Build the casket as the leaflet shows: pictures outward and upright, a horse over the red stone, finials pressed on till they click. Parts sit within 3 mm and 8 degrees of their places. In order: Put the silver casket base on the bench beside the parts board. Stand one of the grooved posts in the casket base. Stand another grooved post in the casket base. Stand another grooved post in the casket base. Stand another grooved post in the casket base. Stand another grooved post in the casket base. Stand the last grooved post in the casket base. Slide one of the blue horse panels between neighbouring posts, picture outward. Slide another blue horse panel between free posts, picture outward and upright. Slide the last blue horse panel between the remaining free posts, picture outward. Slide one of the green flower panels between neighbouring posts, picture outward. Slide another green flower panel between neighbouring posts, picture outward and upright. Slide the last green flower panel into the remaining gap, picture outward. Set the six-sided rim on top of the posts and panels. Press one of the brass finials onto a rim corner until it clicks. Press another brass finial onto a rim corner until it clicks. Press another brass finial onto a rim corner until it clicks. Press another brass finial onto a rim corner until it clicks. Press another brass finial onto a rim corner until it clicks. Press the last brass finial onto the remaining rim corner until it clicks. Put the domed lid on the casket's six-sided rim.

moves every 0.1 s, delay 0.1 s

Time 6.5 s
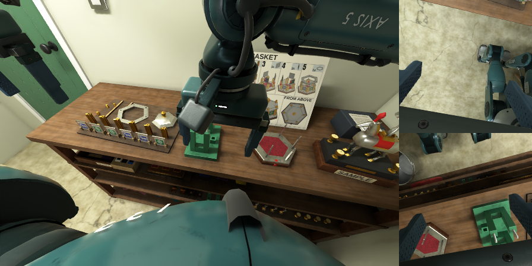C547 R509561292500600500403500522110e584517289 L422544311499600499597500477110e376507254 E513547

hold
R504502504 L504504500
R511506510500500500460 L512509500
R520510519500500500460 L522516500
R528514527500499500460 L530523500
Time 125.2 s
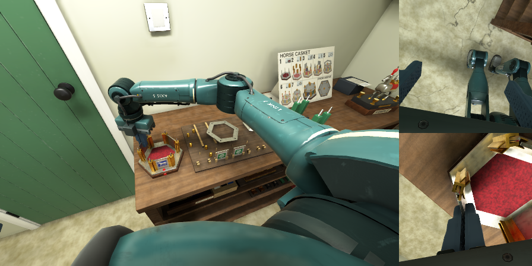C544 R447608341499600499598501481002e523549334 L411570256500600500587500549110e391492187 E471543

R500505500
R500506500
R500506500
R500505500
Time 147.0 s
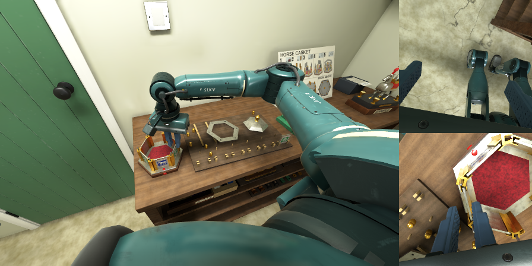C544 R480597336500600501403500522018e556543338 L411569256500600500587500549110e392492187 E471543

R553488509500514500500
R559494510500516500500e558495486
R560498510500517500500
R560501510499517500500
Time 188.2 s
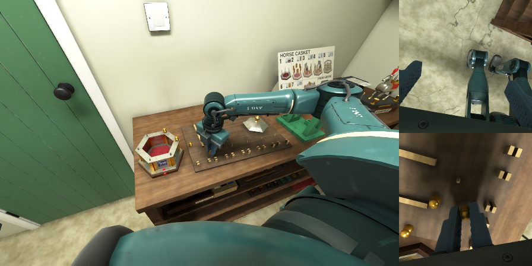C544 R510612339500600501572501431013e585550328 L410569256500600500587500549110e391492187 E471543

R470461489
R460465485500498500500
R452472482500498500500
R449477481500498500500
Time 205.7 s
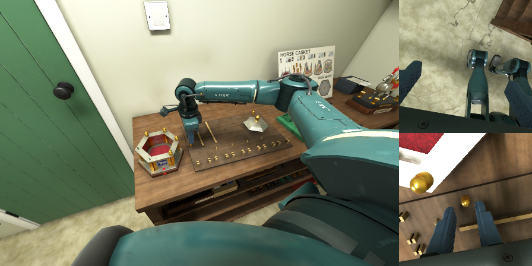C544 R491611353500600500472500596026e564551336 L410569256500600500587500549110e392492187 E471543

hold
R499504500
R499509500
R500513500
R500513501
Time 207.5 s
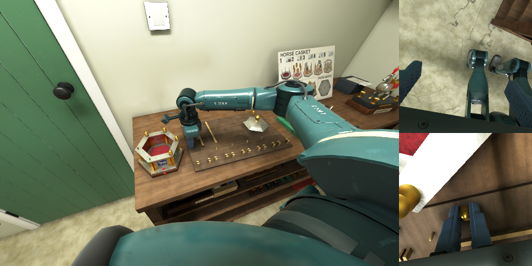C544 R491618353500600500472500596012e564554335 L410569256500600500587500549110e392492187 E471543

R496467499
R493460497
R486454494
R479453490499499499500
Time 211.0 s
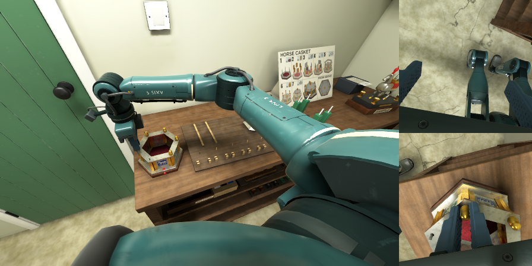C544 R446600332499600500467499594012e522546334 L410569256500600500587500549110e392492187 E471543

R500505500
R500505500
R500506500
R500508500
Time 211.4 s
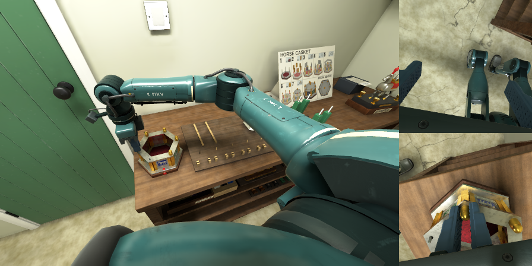C544 R446601332499600501467499594012e522547334 L410569256500600500587500549110e391492187 E471543

R500510500
R500511500
R500511501
R500509501
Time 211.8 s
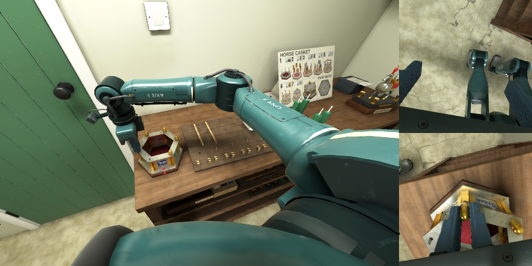C543 R445602333498600501467499594013e522547334 L410569256500600500587500549110e391492187 E471543

R500507501
R500504500
R501502500
R500500500
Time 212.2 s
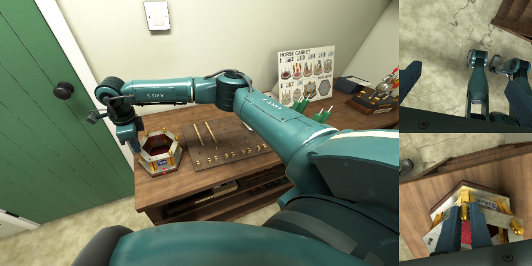C544 R445602332499600500467499594012e522547333 L410569256500600500587500549110e392492187 E471543

R500497501
R500496501
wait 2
R500500500
hold
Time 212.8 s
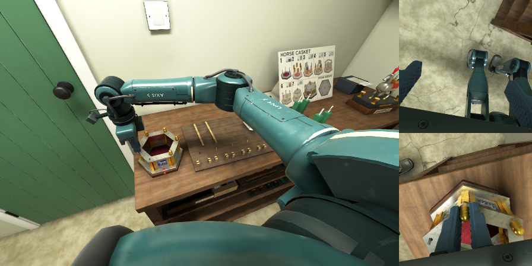C544 R445602332499600500467499594012e522547333 L410569256500600500587500549110e392492187 E471543

hold
hold
R500500500500500500514
hold
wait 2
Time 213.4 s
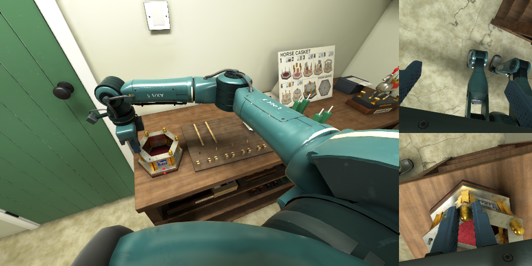C544 R445602332499600500467499594026e522547333 L410569256500600500587500549110e392492187 E471543

R500495500
R500484500
R506476503
R520476511501498499500
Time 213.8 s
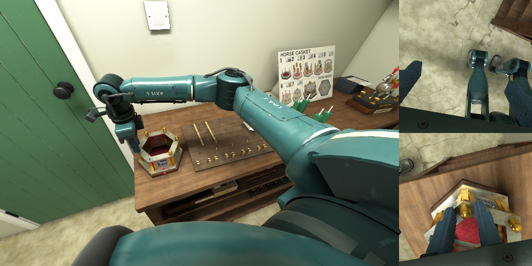C544 R446596333499600500467499594026e523545334 L411569256500600500587500549110e392492187 E471543

R535482521501497498500
R546490527501495497500
R551497531501495497500
R554502532501495497500
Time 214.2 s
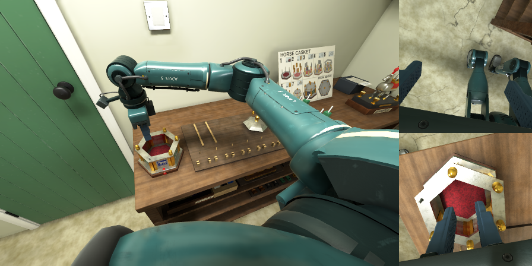C544 R461591341501600502462498592026e538542337 L410569256500600500587500549110e392492187 E471543

R554504532501495497500
R554505531501494496500
R553505532501494496500
R553506532501495497500
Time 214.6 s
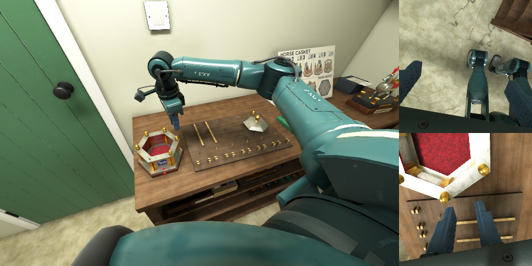C544 R484593355505600504454499589026e557542338 L410569256500600500587500549110e392492187 E471543

R553506532501495497500
R553507531502495497500
R553507531502495497500
R553508531502494497500
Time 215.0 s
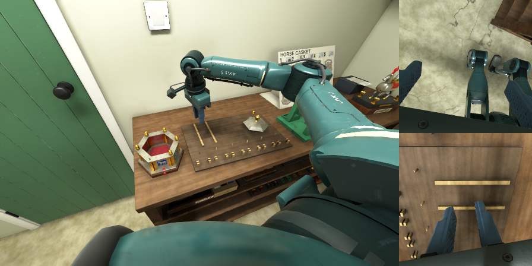C544 R506595368509599507448499585026e572543334 L410569256500600500587500549110e392492187 E471543

R553508532502494497500
R553508532501495497500
R553508532502495497500
R552508531502495497500
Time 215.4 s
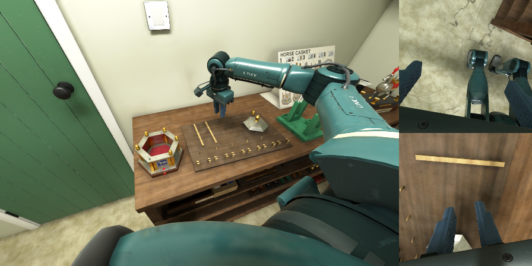C544 R528599382512599510441499581026e583544330 L410569256500600500587500549110e392492187 E471543

R552508531502494497500e516497492
R552509531502494497500
R552509532503495497500
R552511531502495497500
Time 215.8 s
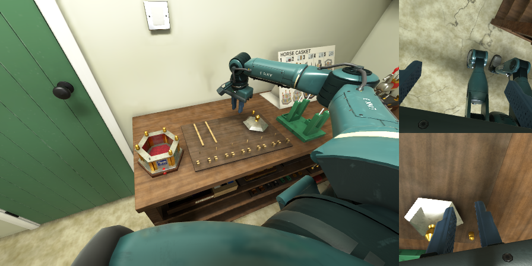C544 R550602395515598514435500576026e588544327 L410568256500600500587500549110e392492186 E471543

R551512530502495498500
R545512527502495498500
R536511522502496498500
R524511515502497498500
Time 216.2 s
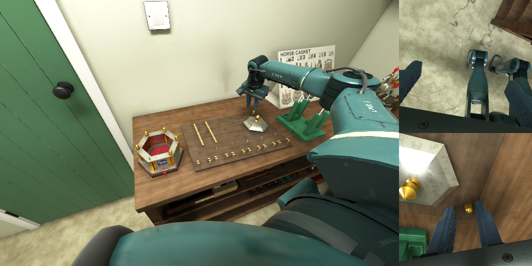C544 R570607407517597517429500571026e587546327 L410568256500600500587500549110e392492186 E471543

R513509509
R505505504
hold
hold
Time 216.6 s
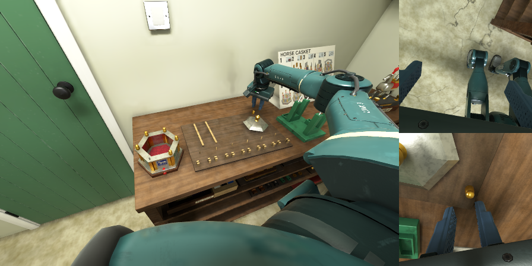C544 R576610410518596519428500570026e586547328 L410568256500600500587500549110e392492186 E471543

R500500500
R499502501
R498506503
R496510504
R496513504
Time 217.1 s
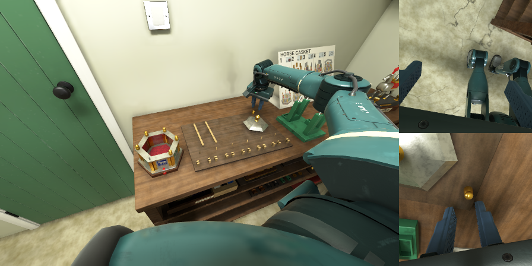C544 R575612411518596519428500570026e584548329 L410568256500600500587500549110e392492187 E471543

R497514503
R499515502
R500514500
R500508500
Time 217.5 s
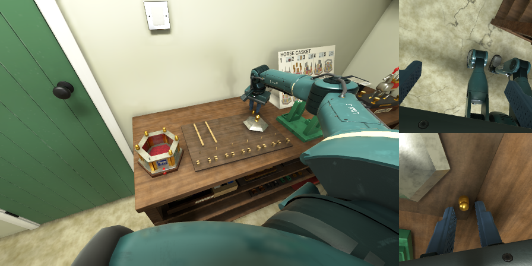C544 R574618412518597519428500570026e582551330 L410568256500600500587500549110e392492186 E471543

hold
hold
R500500500500499500474
hold
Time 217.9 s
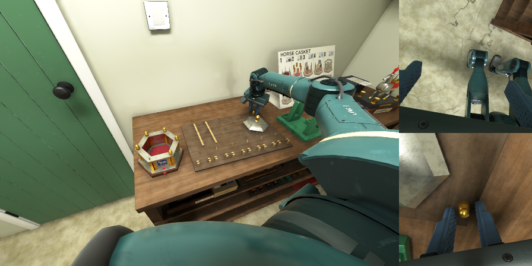C544 R574619412518596519428500569024e582551330 L410568256500600500587500549110e392492186 E471543

hold
hold
hold
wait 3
R497491498
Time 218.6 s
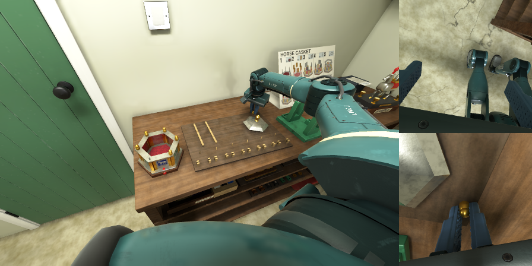C544 R574619412518596519428500569012e582551330 L410568256500600500587500549110e392492186 E471543

R493482495
R483476487
R473475479
R464477472
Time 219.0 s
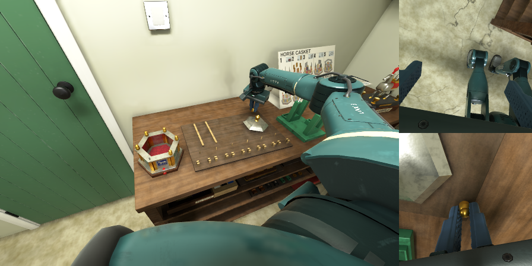C544 R567610407518596520428499569012e587547327 L410568256500600500587500549110e392492186 E471543

R458480467
R454483465
R454485465499499501500
R453486464e496494503
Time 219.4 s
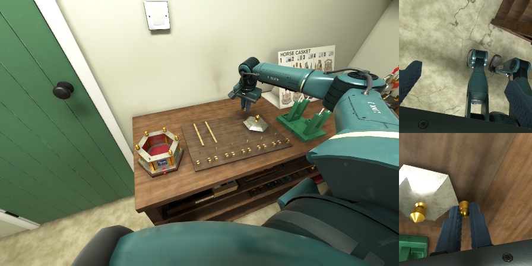C544 R552603395518596520427499569012e590545326 L410568256500600500587500549110e392492187 E471543

R454488464e493493505
R453489464
R452490463499499500500
R453490464
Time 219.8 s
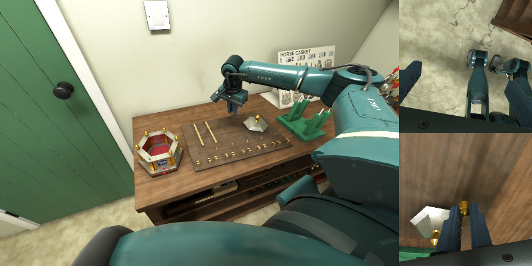C544 R530598377517597519427499568012e586543328 L410569256500600499587500549110e392492187 E471543

R453491464
R453492464
R453492463500499500500
R453492463
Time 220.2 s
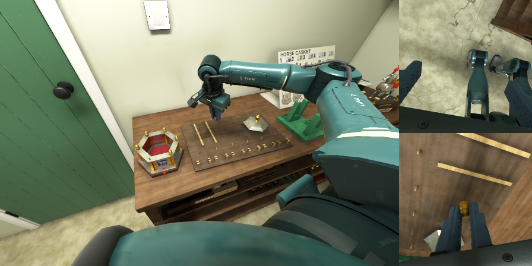C544 R513594364517597519426500568012e574542333 L410569256500600500587500549110e392492187 E471543

R454492464e461495511
R454493464e458494509
R453494464500499500500e456493507
R453495463e454487504
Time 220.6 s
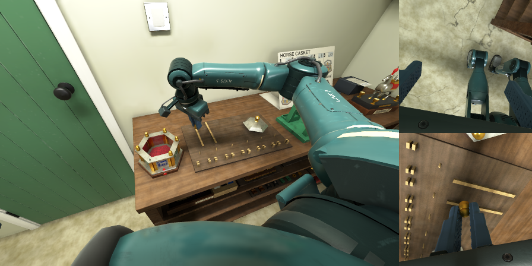C544 R493592348517597519426500567012e557541338 L410569256500600499587500549110e391492187 E471543

R453494464e452487501
R453496463499499500500e450485497
R454499464e450485493
R458502468500499501500e455491491
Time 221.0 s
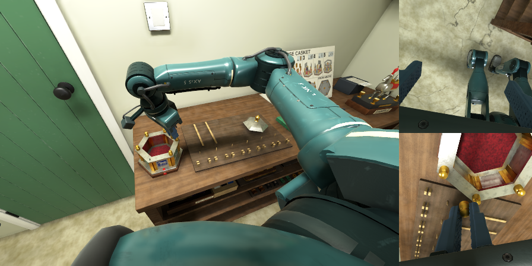C544 R474590333518597519425501566012e535534337 L410569256500600500587500549110e392492187 E471543

R465504473
R476508481
R485511488
R493508495
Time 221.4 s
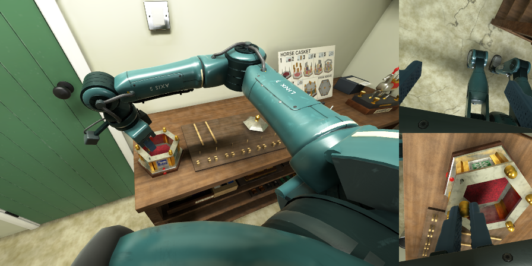C544 R461592323517597519425500566012e523534334 L410568256500600500587500549110e392492187 E471543

hold
hold
hold
R501501500
R502503499
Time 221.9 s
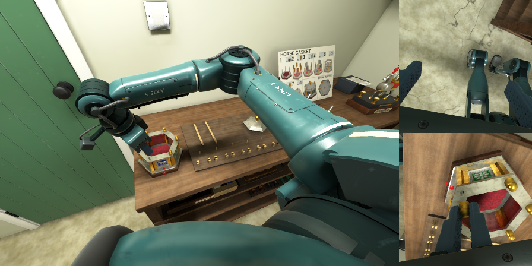C544 R460593322516597519424500566012e523535334 L410568256500600500587500549110e392492186 E471543

R502504499
R501505499
R500505500
R500505500500499500500
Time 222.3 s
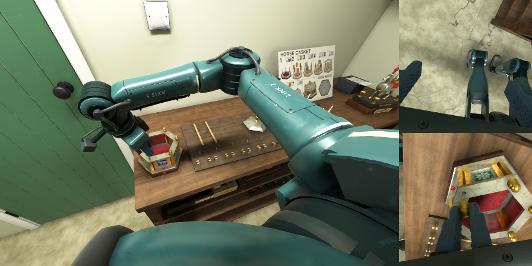C544 R460595322517597519425500566012e523536334 L410568256500600500587500549110e392492186 E471543

R500505500
R500505500
R500505500
R500504500
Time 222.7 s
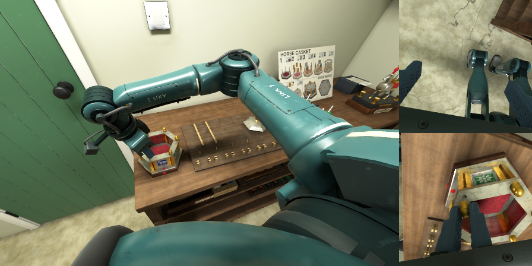C544 R460597322516597519424500565012e523537334 L410568256500600500587500549110e392492186 E471543

R500504500
R500504500
hold
hold
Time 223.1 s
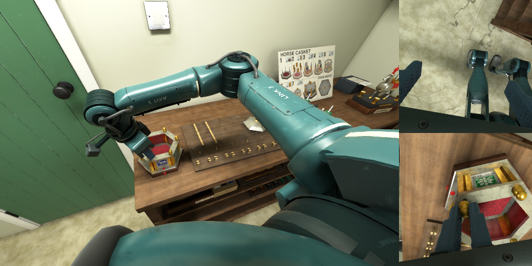C544 R460599322516597519424500565012e523538334 L410568256500600500587500549110e392492186 E471543

hold
R500502500
R500504500
R500505500
R500505500
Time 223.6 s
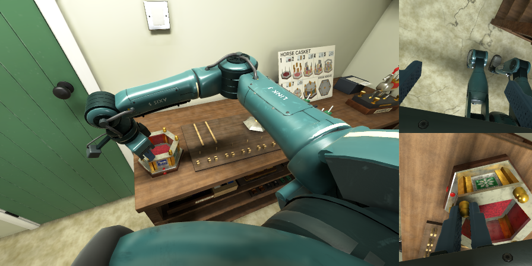C544 R460600322516597519424500565012e523538334 L410568256500600500587500549110e392492186 E471543

R500505500
R500506500
R500508500
R500510500500500499500
